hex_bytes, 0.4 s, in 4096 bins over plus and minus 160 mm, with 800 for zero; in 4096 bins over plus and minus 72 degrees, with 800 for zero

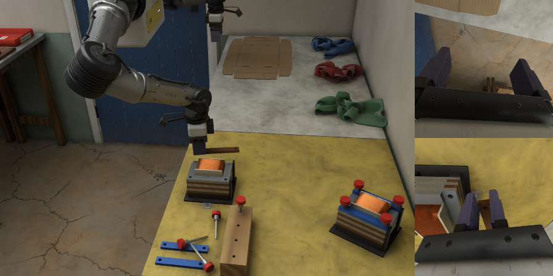R -55 709 1055, 2 100 0, -5 0 100, 19. L 16 614 1815, 0 100 0, -13 0 -99, 94. Base. Camera 793, -2 54 84, 100 4 0

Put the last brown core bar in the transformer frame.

8F86BC6EA80B8188EFFEB800800800800800800000800800800
